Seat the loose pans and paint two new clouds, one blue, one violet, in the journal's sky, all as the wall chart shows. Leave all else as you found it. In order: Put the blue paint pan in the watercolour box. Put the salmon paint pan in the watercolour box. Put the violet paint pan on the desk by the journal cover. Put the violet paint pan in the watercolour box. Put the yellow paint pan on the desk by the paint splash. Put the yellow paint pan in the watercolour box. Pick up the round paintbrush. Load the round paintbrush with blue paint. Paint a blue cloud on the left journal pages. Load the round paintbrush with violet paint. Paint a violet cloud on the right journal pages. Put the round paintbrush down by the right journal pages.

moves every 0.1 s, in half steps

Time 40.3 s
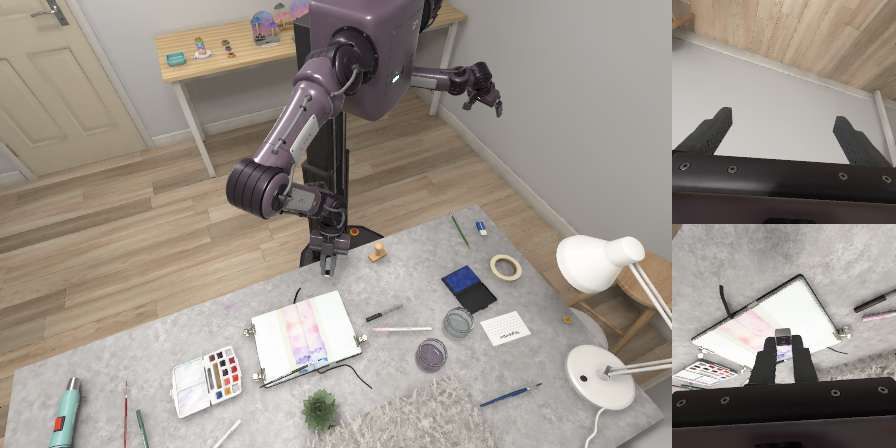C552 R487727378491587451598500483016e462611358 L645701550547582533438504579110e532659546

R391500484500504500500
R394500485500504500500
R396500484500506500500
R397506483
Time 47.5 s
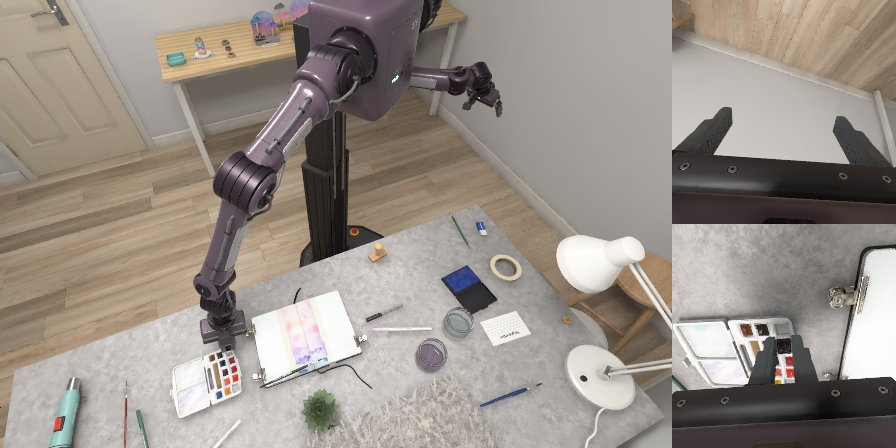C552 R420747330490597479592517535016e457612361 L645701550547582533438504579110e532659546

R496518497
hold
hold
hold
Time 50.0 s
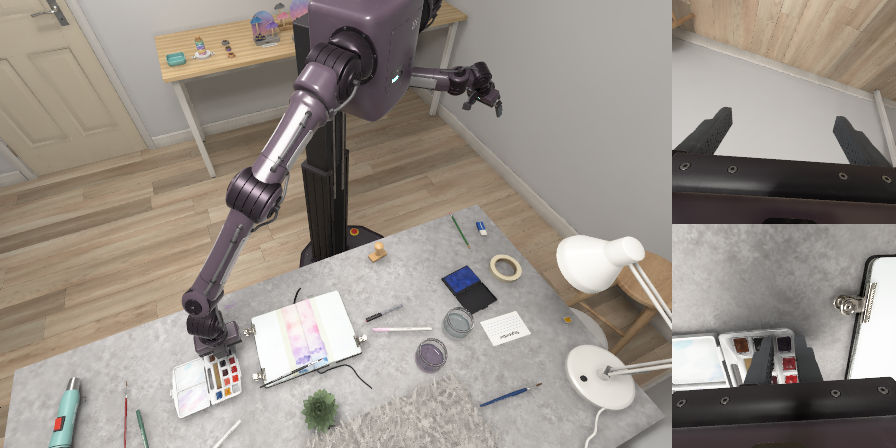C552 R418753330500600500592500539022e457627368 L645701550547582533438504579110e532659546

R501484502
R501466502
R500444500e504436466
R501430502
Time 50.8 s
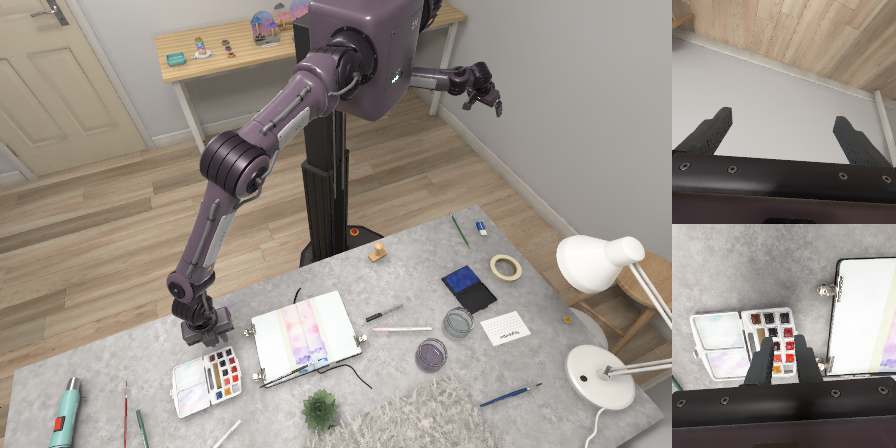C552 R418729330499600499592501539022e455599360 L645701550547582533438504579110e532659546

R501480502
hold
R501498502
hold
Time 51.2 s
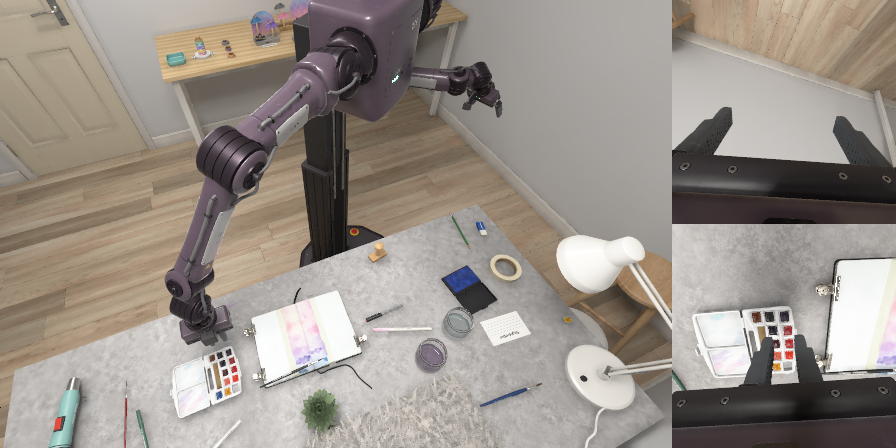C552 R418728330500600500592500539022e455596360 L645701550547582533438504579110e532659546

B501500501
B504504507
B510512518
B518520531
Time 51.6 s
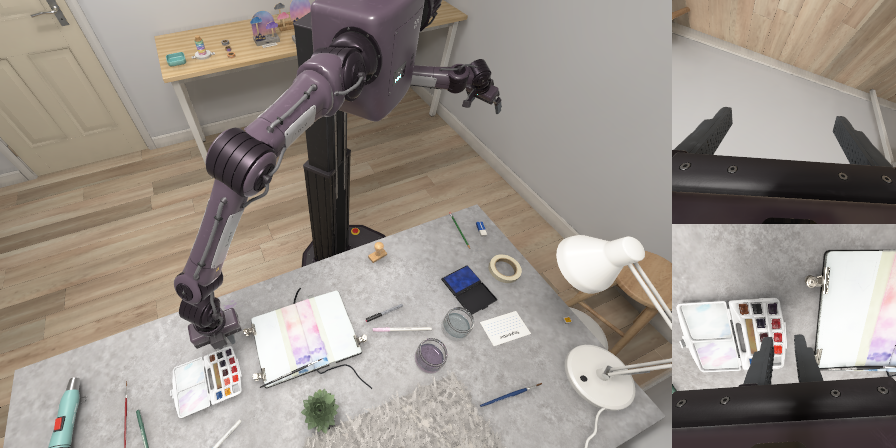C552 R427729328500600500591500542022e461596360 L645700556546582535435504576110e533659547

B525528543
B530535553
B535541561
B538545568
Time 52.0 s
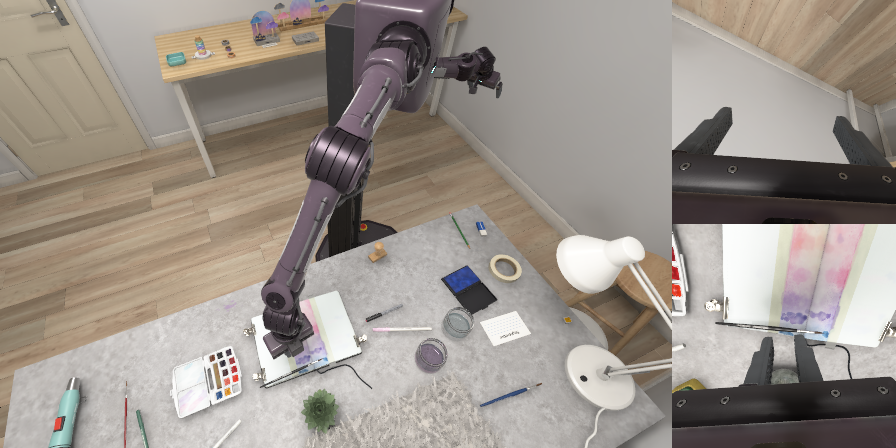C552 R476728323500600500582500557022e499596360 L652701586539582542423504564110e541660555

B540548572
B540550574
B540549572
B538547570
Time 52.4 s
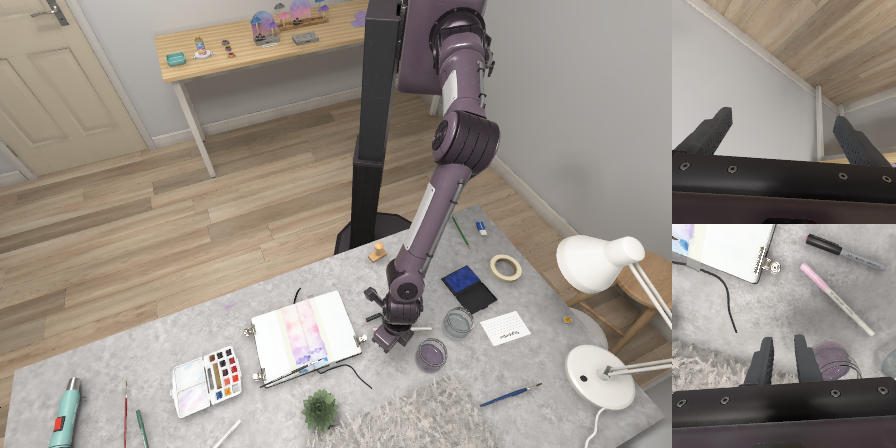C552 R539728330500600500567501574022e553596370 L651701625528582549411504545110e549659571

B536543565
B532538558
B527532548
B521524537
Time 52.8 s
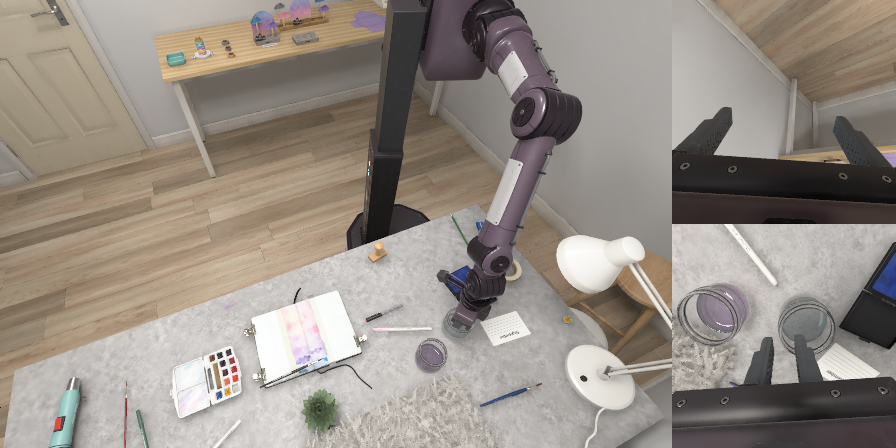C552 R584728344500600499554501584022e593597387 L644702654520582553405504529110e553659584

B515516526
B507508513
hold
hold
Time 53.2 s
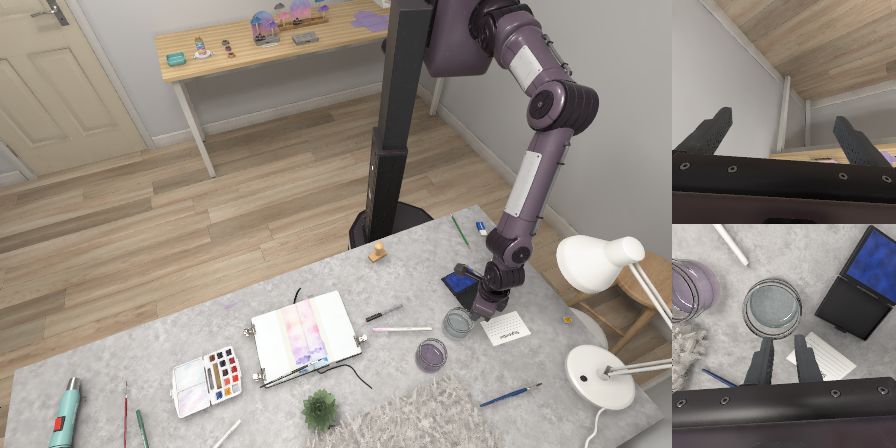C552 R592728347500600499551501586022e603597393 L642701660518582554404504526110e553659587

hold
hold
hold
hold
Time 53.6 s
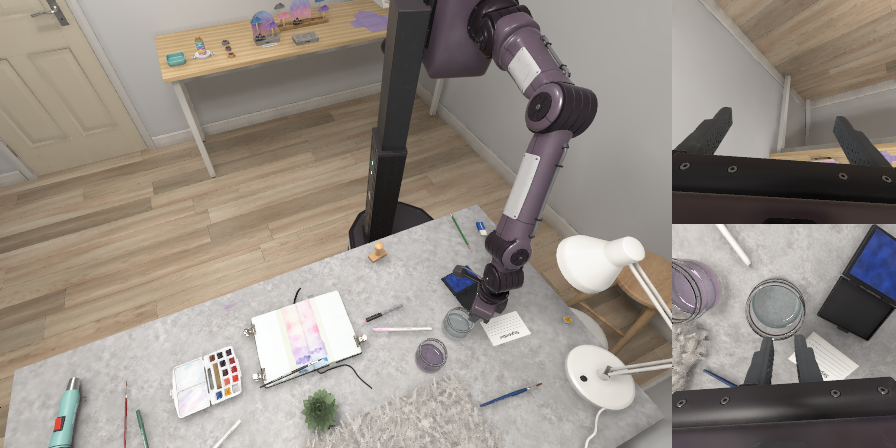C552 R592728347500600499551501586022e603596393 L642701659518582554404504526110e554659588

hold
hold
hold
hold
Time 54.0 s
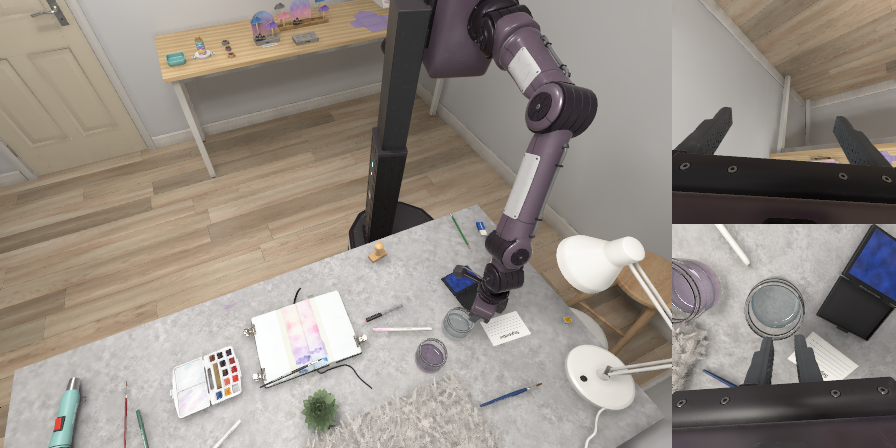C552 R592728347500600500551500586022e603596393 L642701659518582554404504526110e554659588

hold
hold
hold
hold
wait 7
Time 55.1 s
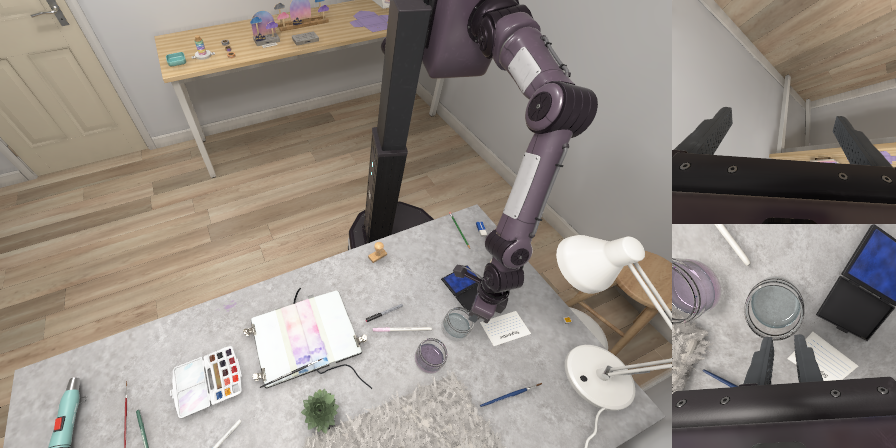C552 R592728347500600500551500586022e603596393 L642701659518582554404504526110e554659588

Re502500499
R501498502e509504500 Le499500503
Re507502501
R501500506500502500516
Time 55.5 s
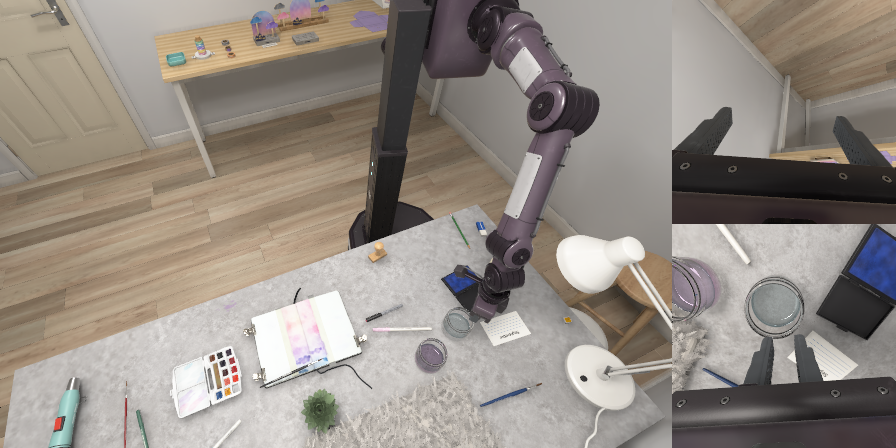C552 R592728347500600499551501586022e604596393 L642701659518582554404504526110e554659588

R513500516496506497500e514494501 Le498498501
R534498525493512495500
R557498542489520492500
R572498554488524491500
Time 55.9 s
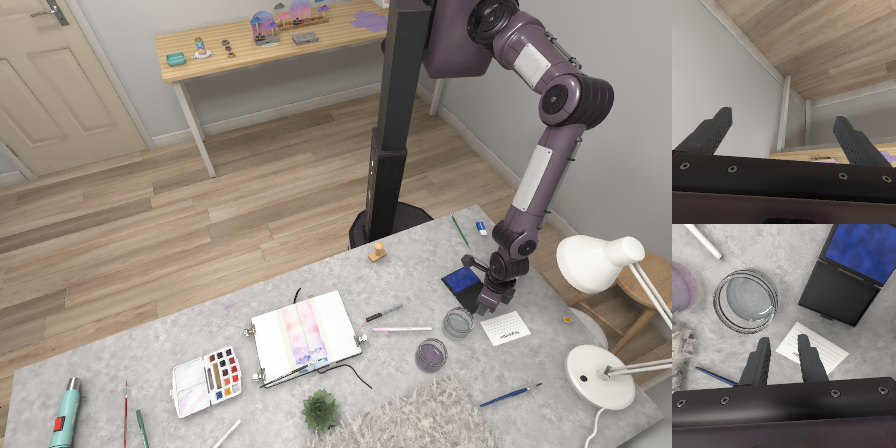C552 R601728354504600493560503580036e608592394 L642701659518582554404504526110e554659588

R582498558485528490500
R583498562484530488500
R583496562484530488500
R583496560484530488500
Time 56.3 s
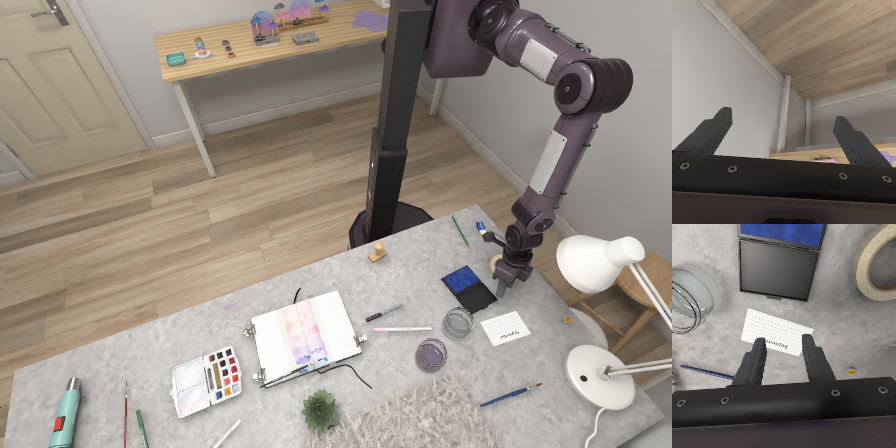C552 R620728367509598480577506563038e612586395 L642701660518582554404504526110e553659588

R583498560484530488500
R583498560484530488500
R582498563484532488500
R574498557485528490500
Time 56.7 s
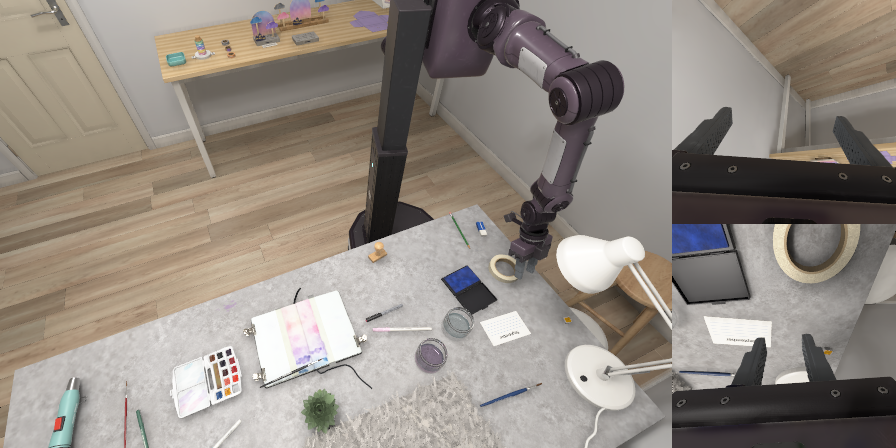C552 R639728380512593466591504542038e610588394 L642701659518582554404504526110e553659588

R554496541489520492500
R533498528494514494500
R526498522495510496500
R529498523495510496500
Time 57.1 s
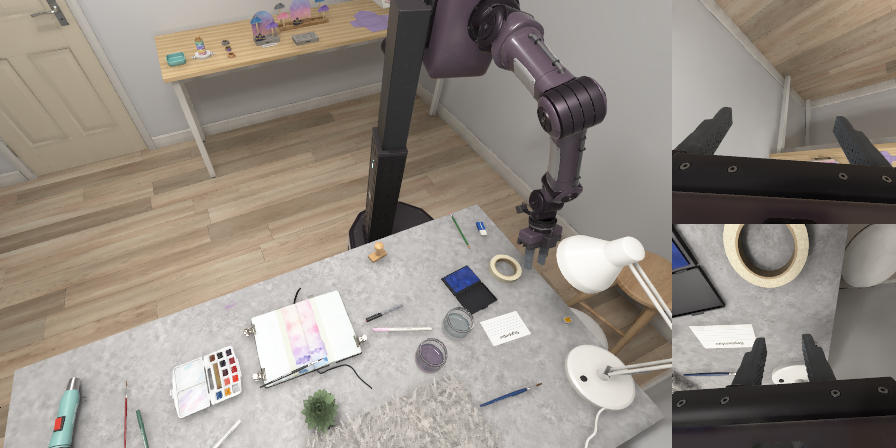C552 R648727387511591460595502532038e608596394 L642701659518582554404504526110e553659588

R529500525495510496500
R532510521493512495500e464572506
R536532519488520495500e437622518
R531548499486524496500e432642534
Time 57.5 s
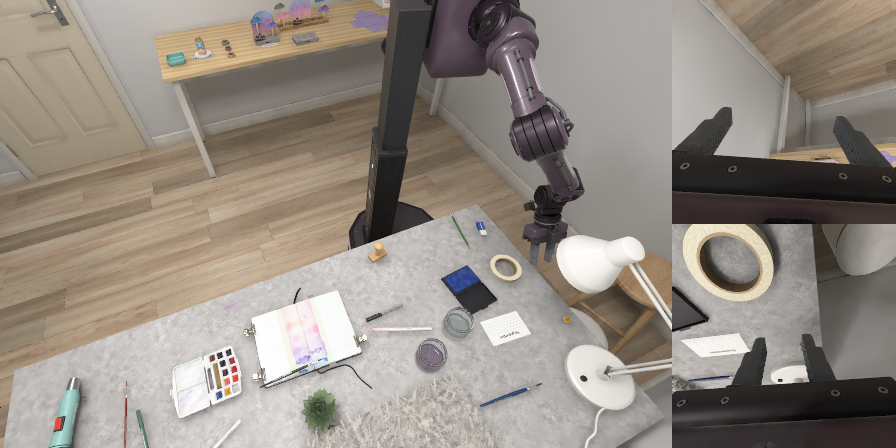C552 R655733391509588453598501520038e601612395 L642701660518582554404504526110e553659588

R532542462e460598535
R533530434496502497500e489552522
R531524424e509530513
R535522422e523524513
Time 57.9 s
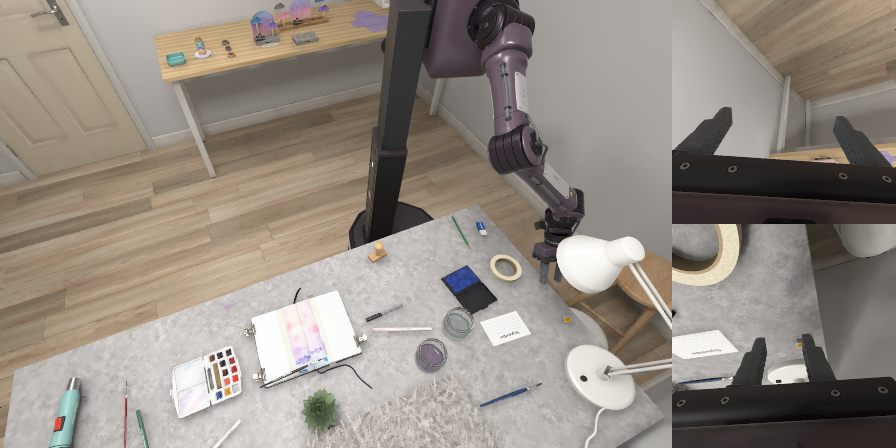C552 R662740376508587451599501517038e597627401 L642701659518582554404504526110e553659588

R535520422
R531518424
R530516425
R527514436
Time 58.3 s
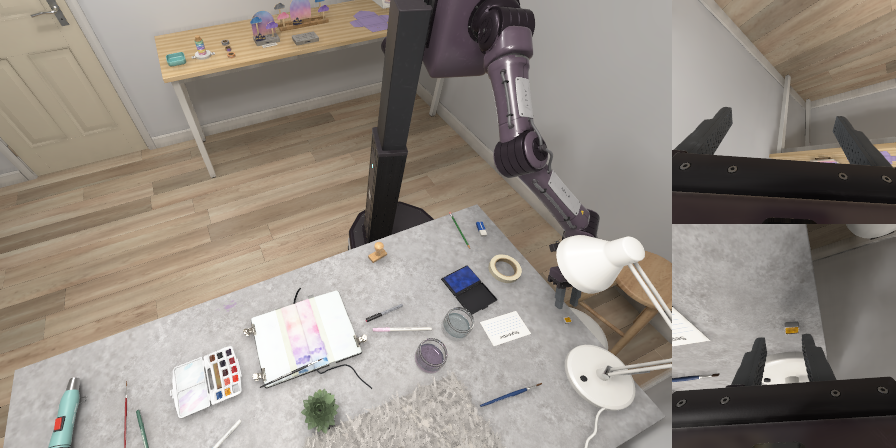C552 R670745359508587451599500517038e604634405 L642701659518582554404504526110e553659588

R520510453
R512506471
R505500488
hold
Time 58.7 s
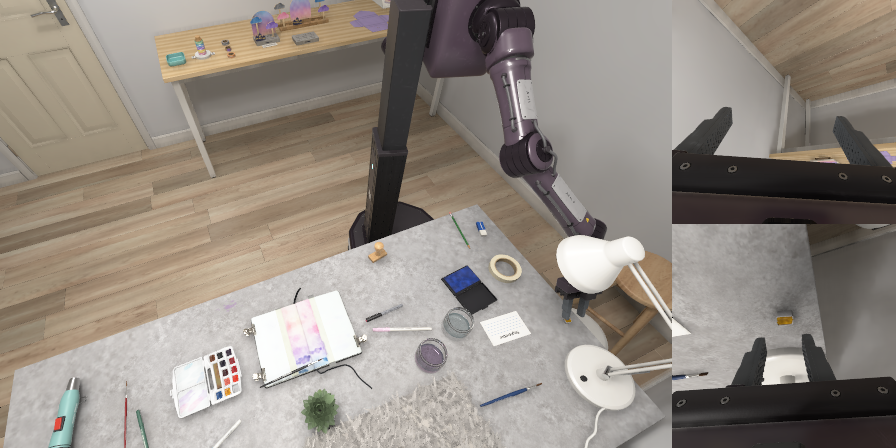C552 R672746353509587451598500517038e609637408 L642701659518582554404504526110e553659588

hold
hold
hold
R499508498500502500496
R503518496500504500500
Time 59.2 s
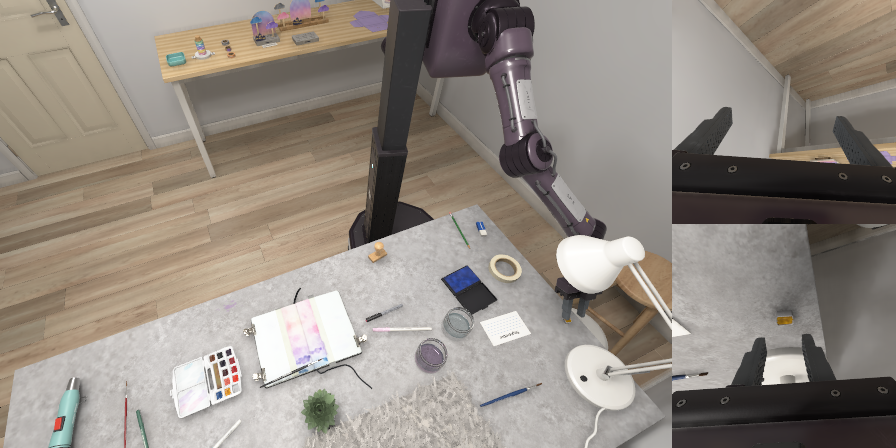C552 R672747353508587451599500517038e610638409 L642701659518582554404504526110e553659588

R503524496500504500500
R502526499
R500520500500502500500
R498514501
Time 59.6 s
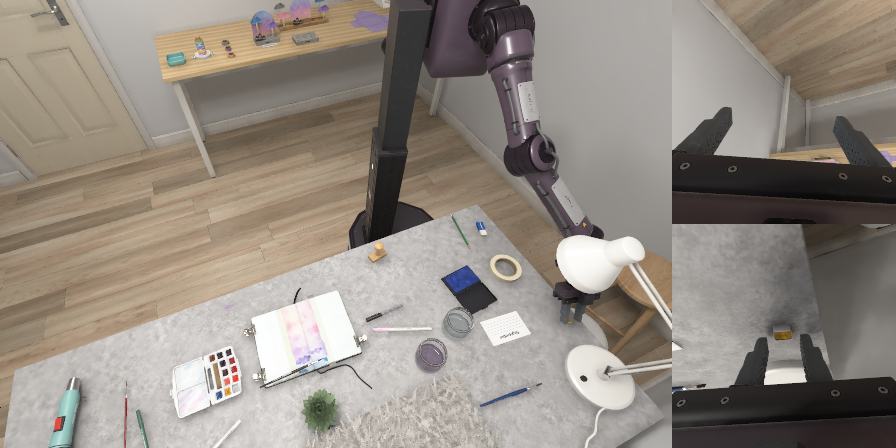C552 R673753352507587451599500515034e616642414 L642701659518582554404504526110e553659588

hold
hold
hold
R496498502500500500482
hold
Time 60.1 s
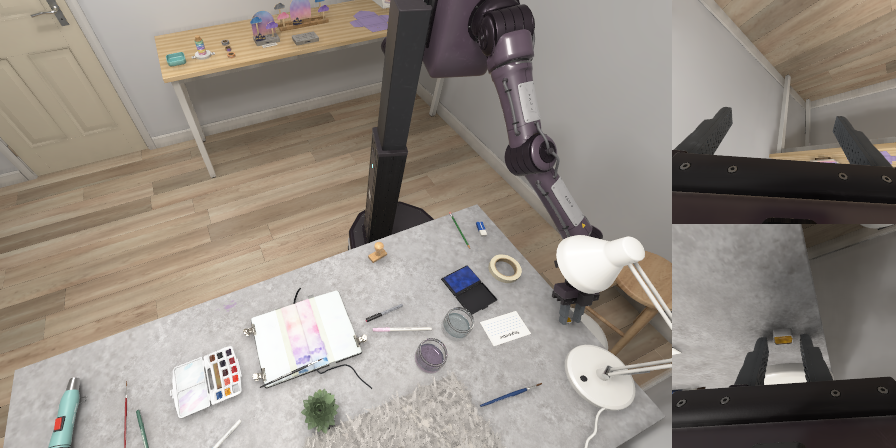C552 R673754352507587451599500514034e617643415 L642701659518582554404504526110e553659588

hold
hold
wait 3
R498498501500500500496
hold
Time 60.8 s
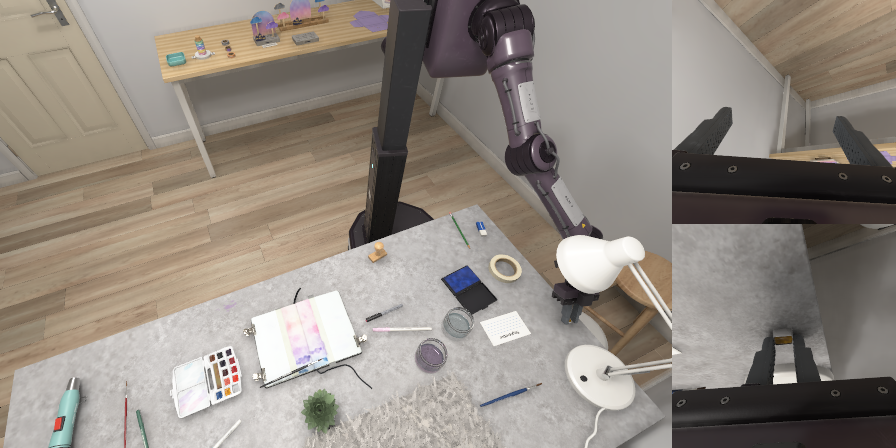C552 R673754352507587451599500514019e617643415 L642701659518582554404504526110e553659588

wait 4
R496498502
hold
hold
hold
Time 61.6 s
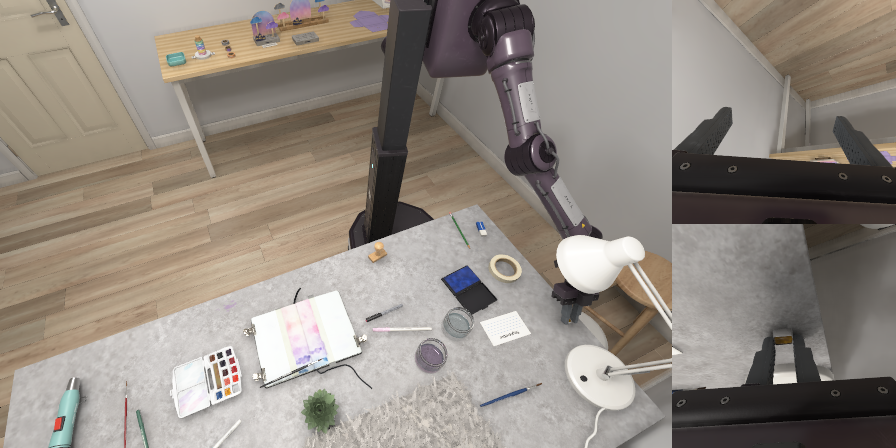C552 R673754352507587451599500514019e617643415 L642701660518582554404504526110e553659588

R498482501
R497466506
R487454526
R478452551e442458456
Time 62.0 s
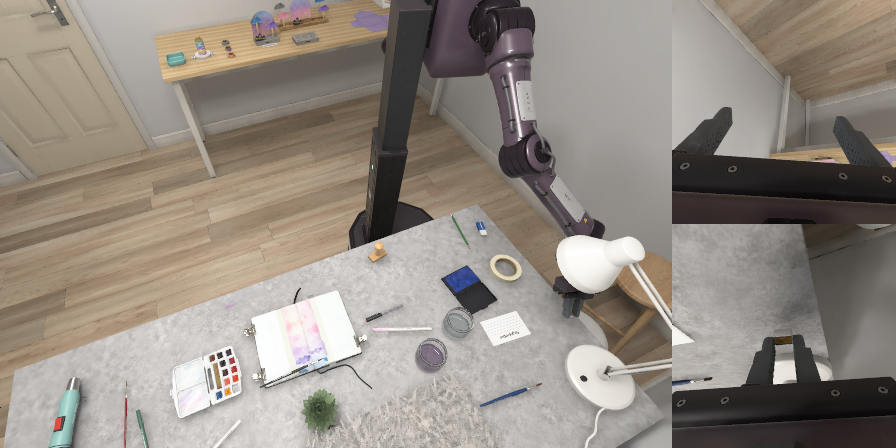C552 R671747356507587451599500514019e610639409 L642701659518582554404504526110e553659588

R469458574e450456461
R464468588
R461472592
R461474592
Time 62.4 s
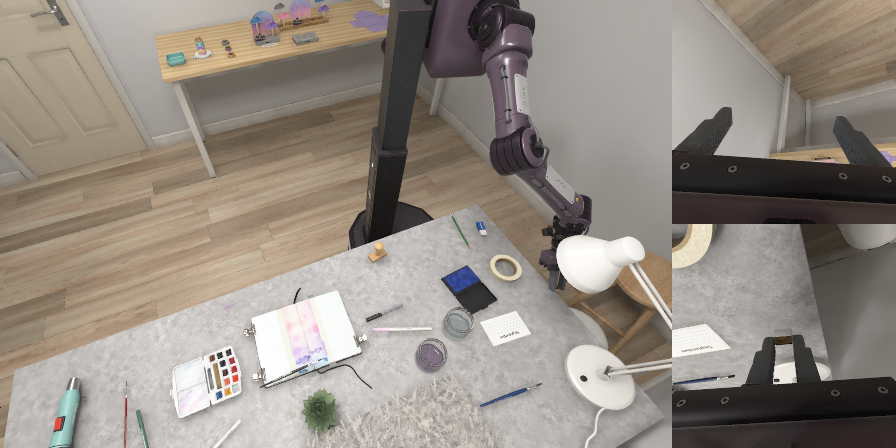C552 R663740375507587451599500515019e599630402 L642701660518582554404504526110e553659588

R460470590501500497500e458484493
R461462587e442494502
R463454575501500493500e435494506
R469448556501500490500e435486506
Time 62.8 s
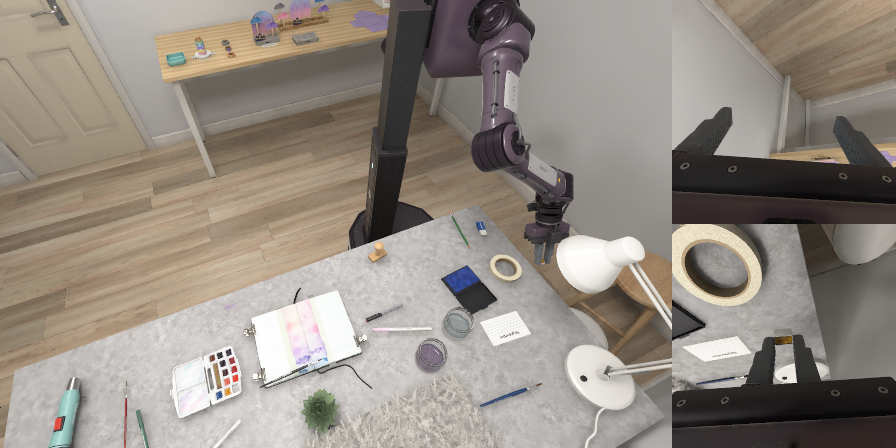C552 R656731393511587452599496515019e587626402 L642701660518582554404504526110e553659588

R476454536500502491500e445488507
R485464519499502494500e456494508
R493482508500500496500e475496504
R496494502
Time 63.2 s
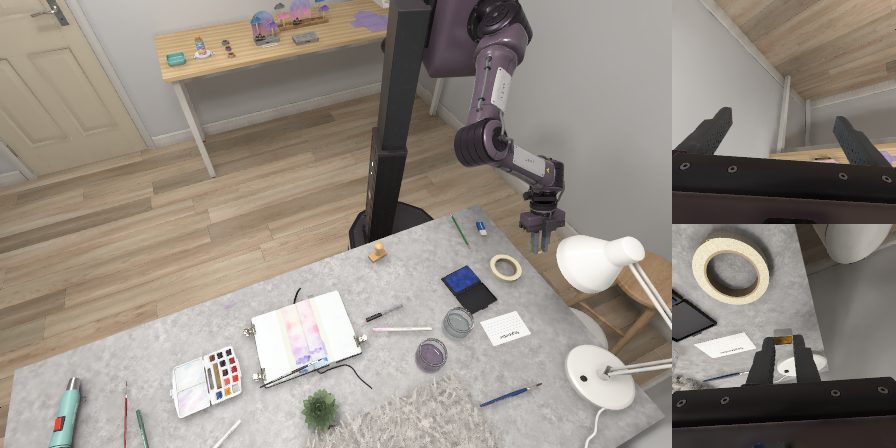C552 R653724396515586452599492515019e577624403 L642701660518582554404504526110e553659588

hold
hold
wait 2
B499499499
B495495495
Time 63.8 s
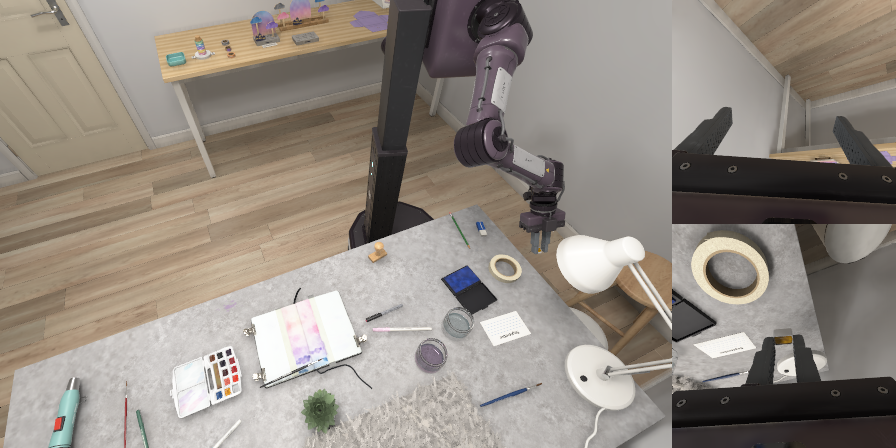C552 R653724396514586451599492514019e577624403 L642701659518582554404504526110e553659588

B488489488
B482484482
B476479477
B470474472
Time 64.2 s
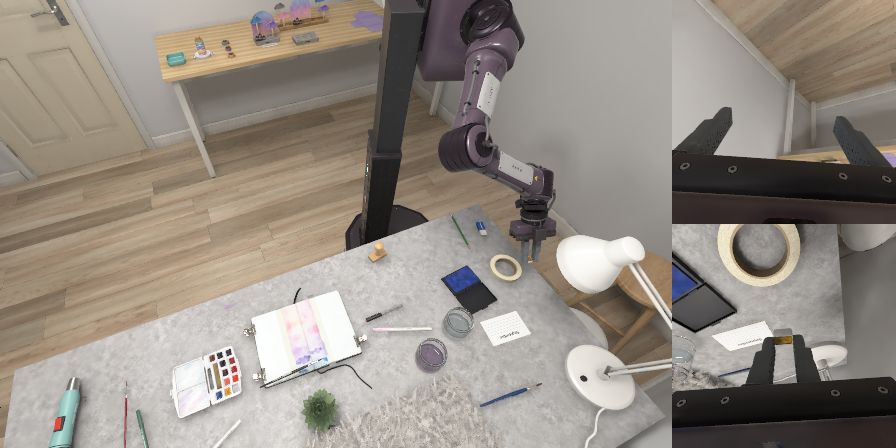C552 R639724386512586451599492509019e564624396 L642702649521582553405504531110e550659581

B465469466
B461466462
B458463459
B454460456
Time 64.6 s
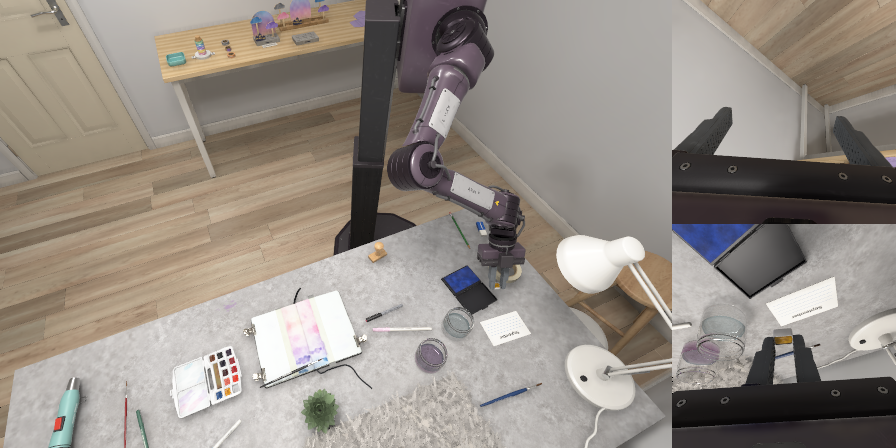C552 R607724363506586450600492498019e533624382 L640701624527582550409504542110e541659568

B451458453
B449457451
B448456450
B447455449
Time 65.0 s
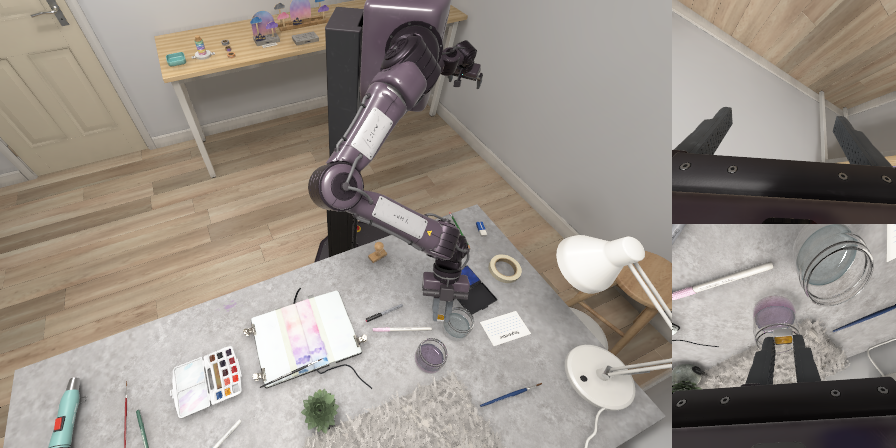C552 R561724340499586450598492483019e491624370 L633701593534582546417504555110e526659553

B448456449
B450457451
B451458453
B454460456
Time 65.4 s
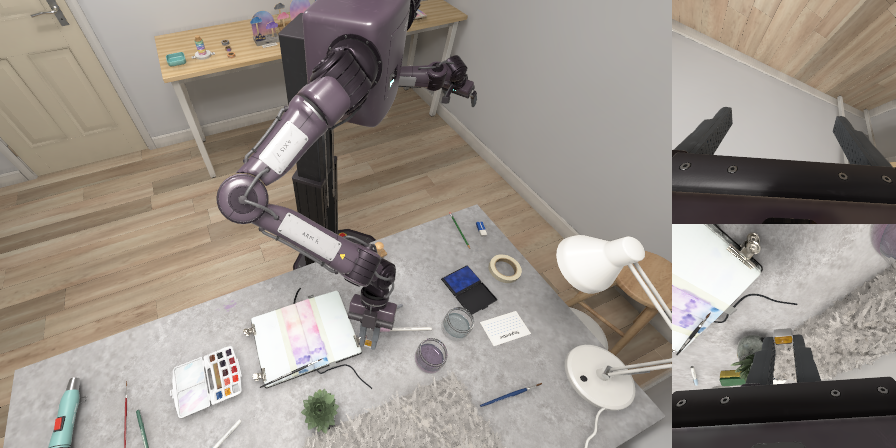C552 R511724323491586450594492468019e447624364 L621701563541582540426504567110e510659540

B457463459
B462467463
B466471467
B471475472
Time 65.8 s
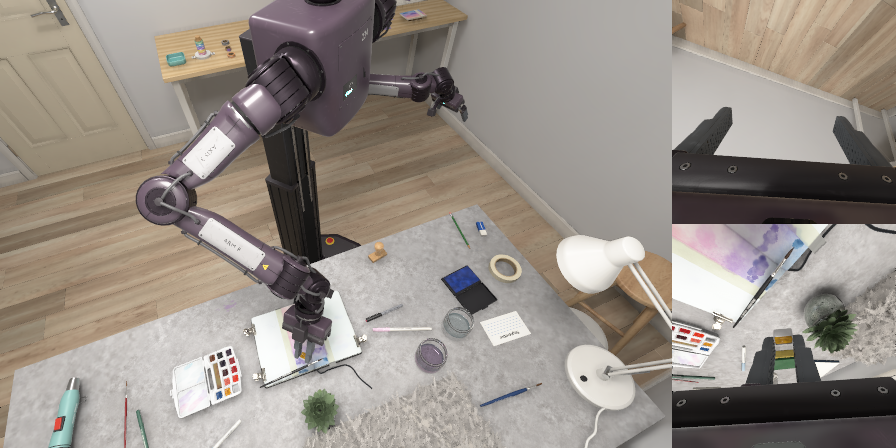C552 R471724316485586452590491457019e413624364 L609701541545582535434504575110e496659531

B477479477
B483484483
B489490489
B495495495
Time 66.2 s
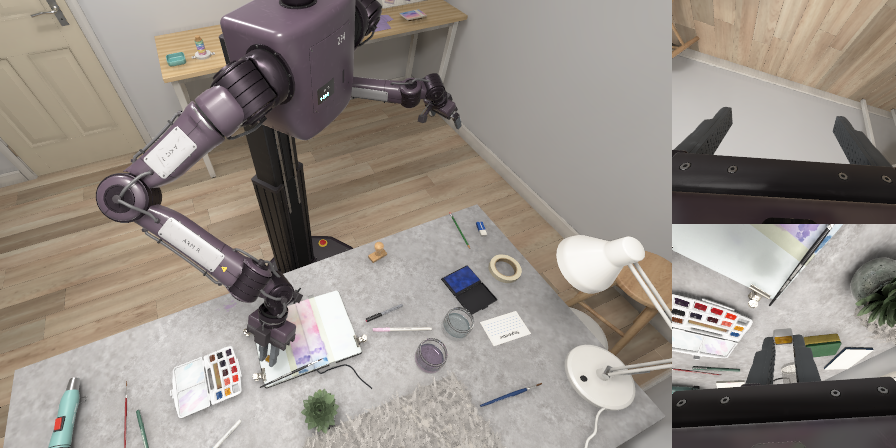C552 R452724315483586453587491452019e396624365 L602701531547582532439504579110e489659527

hold
hold
hold
hold
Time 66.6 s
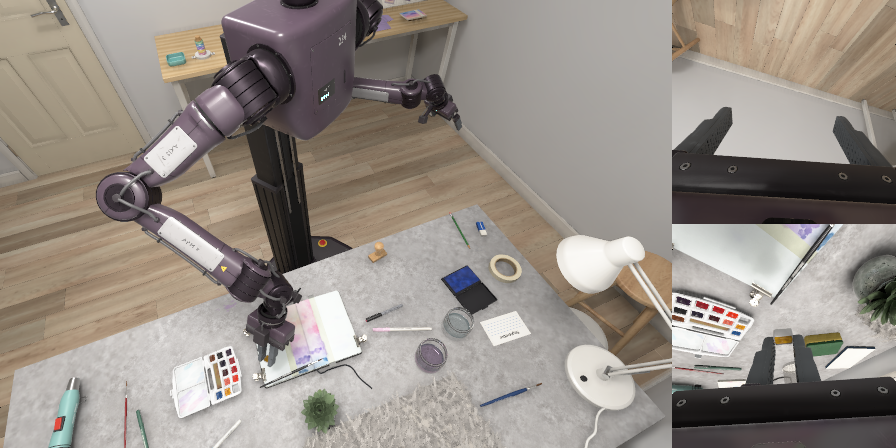C552 R453724315482586453587492452019e396624365 L603702531547582532439504579110e489659527

hold
hold
hold
hold
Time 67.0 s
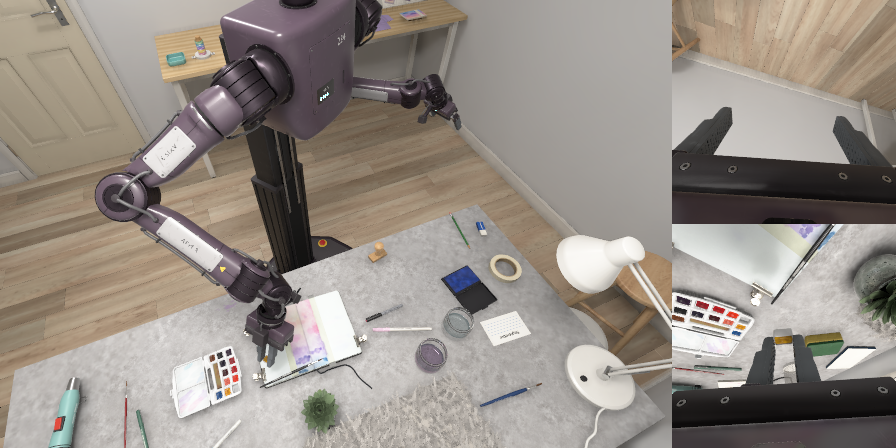C552 R452724315482586453587492452019e396624365 L602701531547582532439504579110e489659528

R487498514501504502500e491510521
R469498526502510504500e480520547
R446498543503516505500e474524573
R430498556504518507500
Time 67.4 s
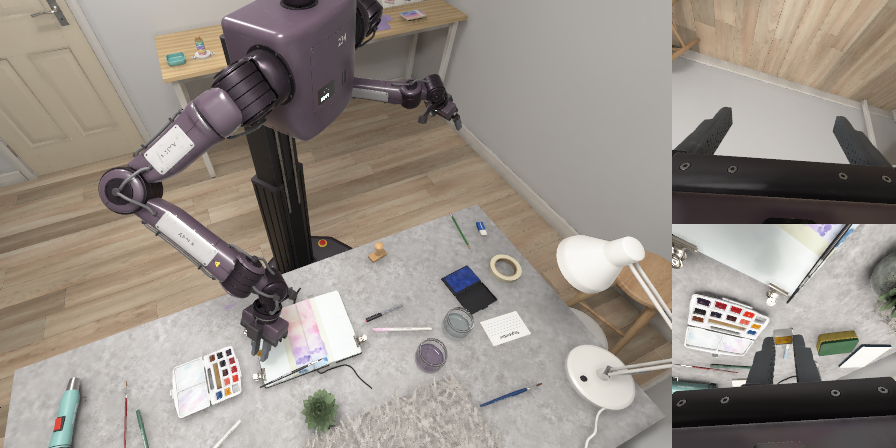C552 R446724320477587456584495446019e392628375 L602701531547582532439504579110e489659528

R428500560504504507500e467466543
R439502551504486507500e465442524
R462502534502476504500e470470557
R480502518500474500500e478508598
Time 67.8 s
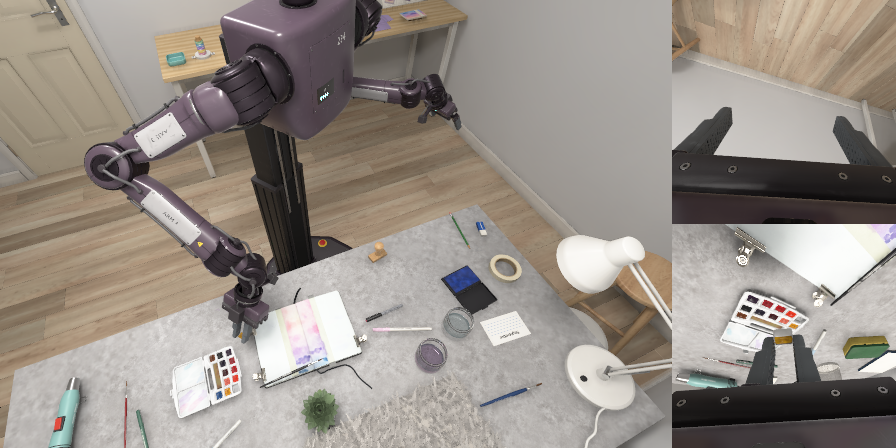C552 R433725330476587457587500451019e384620386 L602701531547582532439504579110e489659528

R484500513500474500500e491522609
R485498515498468501500e503522610
R485500515498464501500e511518608
R483502514498462501500e517514602
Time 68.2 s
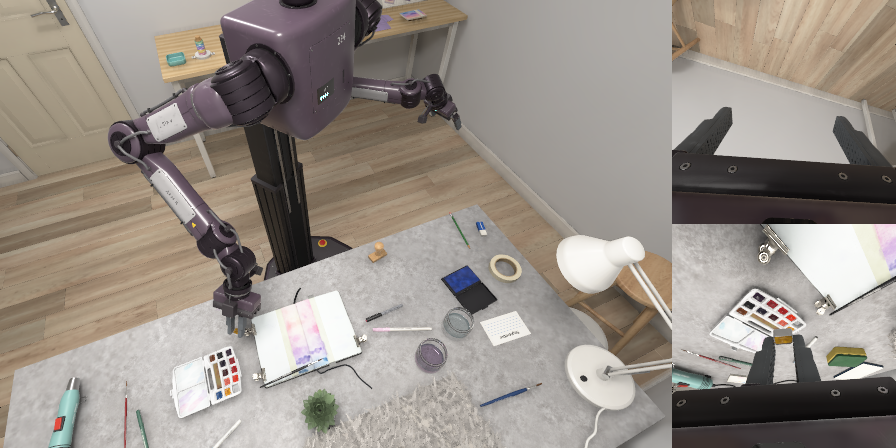C552 R429725333486587452596500473019e384625411 L602701531547582532439504579110e489659528

R484502513500462500500e522510591
R485502515500464500500e524508578
R486502517500464500500e523504567
R484502518500464500500e521502552
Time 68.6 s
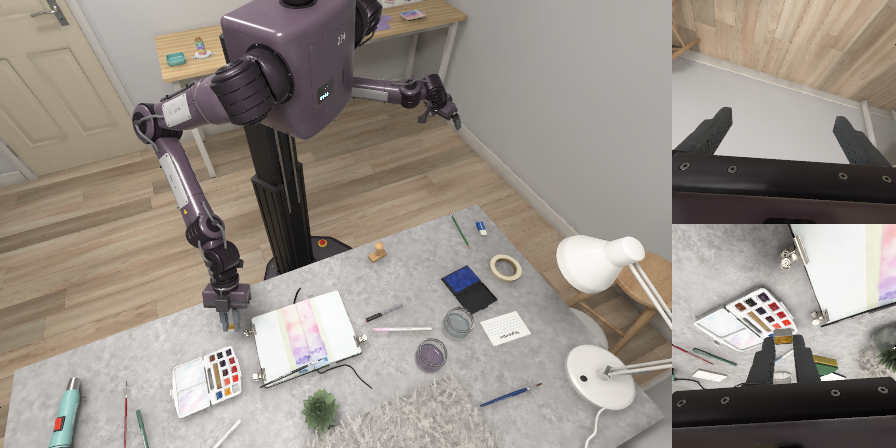C552 R426725336500587450600500501019e389627429 L602701531547582532439504579110e489659528

R484502518500464500500e517500541
R484502518500464500500e513500529
R484502518500464500500e510498522
R486502517502462499500e507500512
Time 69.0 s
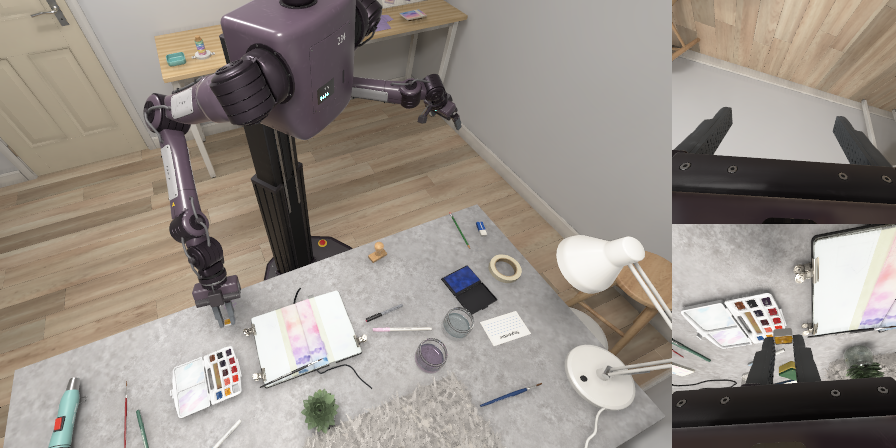C552 R422726340514586452596501529019e393627436 L602701531547582532439504579110e489659528

R484502518502462499500e503500505
R484502518500464500500e501498502
R483502518500464500500e498498496
R483502518500464500500e495500491
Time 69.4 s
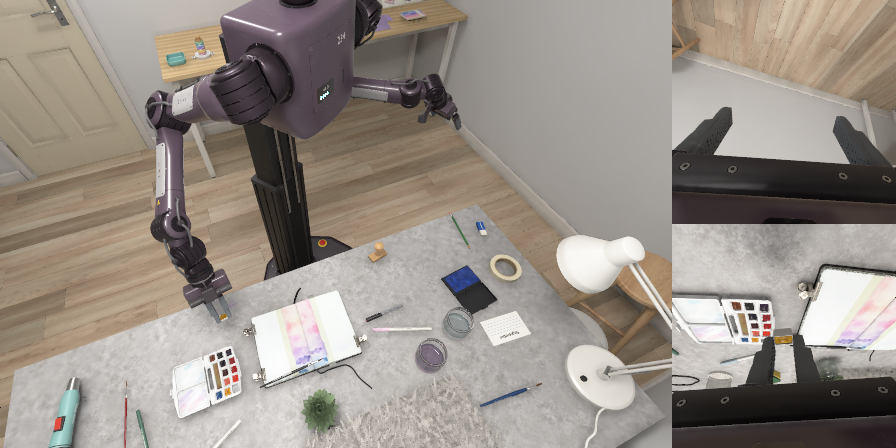C552 R419726345527587458583500555019e393626437 L602701531547582532439504579110e489659528

R482504517500468500500e498506492
R478514519500482500500e509514504
R476520520500498500500e525524516
R483520511500516500500e546540530
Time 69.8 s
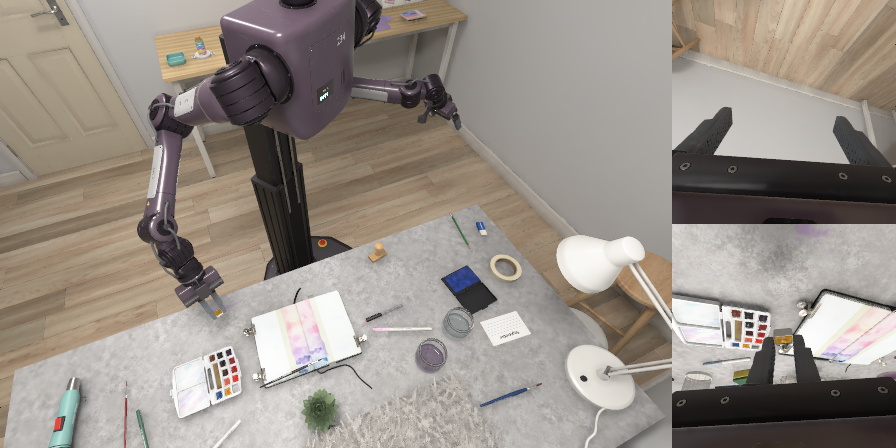C552 R414729349533586462575500567019e395629438 L602701531547582532439504579110e489659528

R492518502500532500500e558548537
R497516499500536500500e555538534
R496514497501538502500
R496516497501538502500e532512521
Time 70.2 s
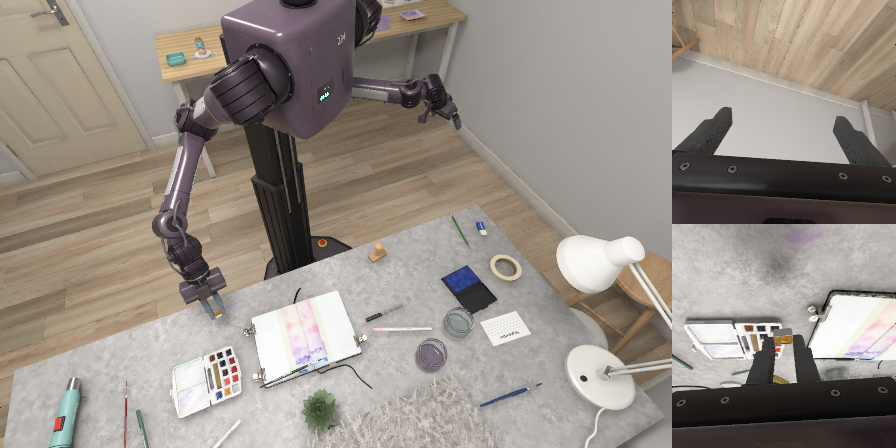C552 R412733349523587456589500545019e407638445 L602701531547582532439504579110e489659528

R496516497500536500500e514500513
R495516498500536500500e500492509
R495514498500536500500e496492505
R495514498500538500500e503498505
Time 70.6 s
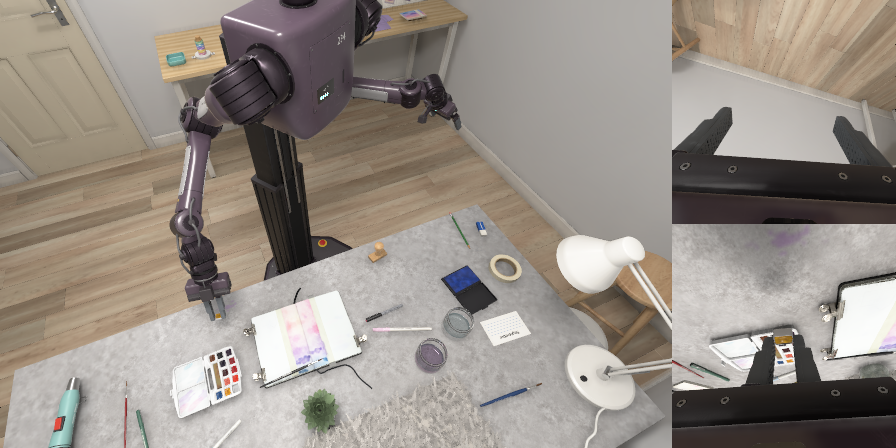C552 R411736348509587451598500518019e408637447 L602701531547582532439504579110e489659528

R497514499500538500500e506504503
R497516499500536500500e502502499
R496516500498536501500e499504494
R494516501500536500500e502508495
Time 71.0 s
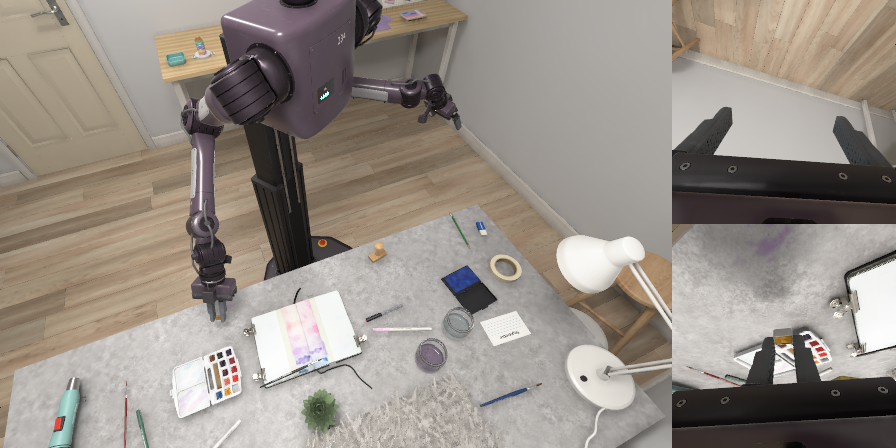C552 R411740348495587450599500490019e408638447 L602701531547582532439504579110e489659528

R494516501500536500500e502512492
R496514500501536502500e512518493
R496514500501536502500e517520493
R496516502500538500500e511518487
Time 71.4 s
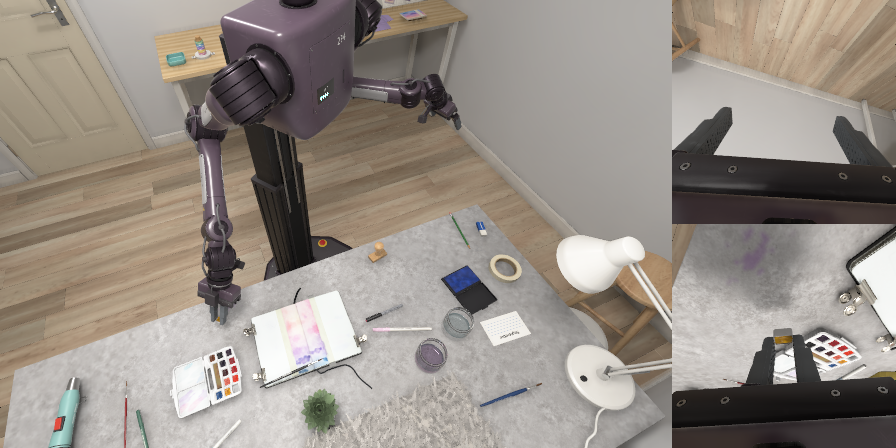C552 R409743349481587454593500462019e411641445 L602701531547582532439504579110e489659528

R496516502500536500500e502516483
R496516502500536500500e510522485
R495514503500536500500
R496514502500536500500
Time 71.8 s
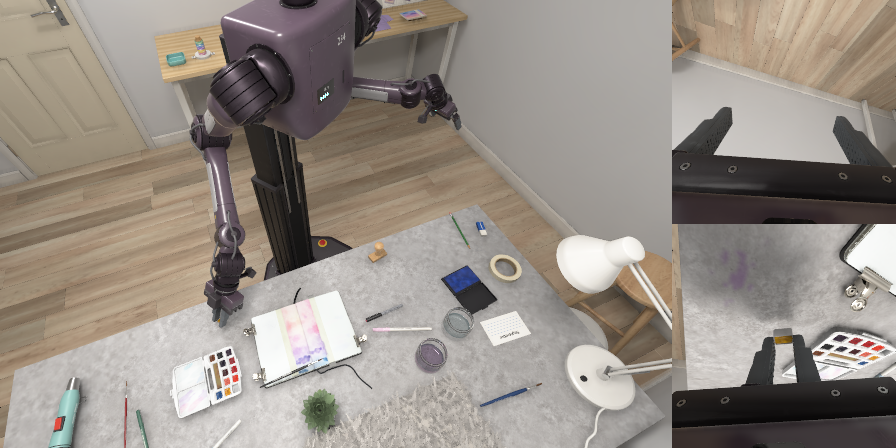C552 R408747349469587461578500438019e414646442 L602701531547582532439504579110e489659528

R496514502500534500500e517522482
R499508503501520502500e501510486
R498502501
R497500499
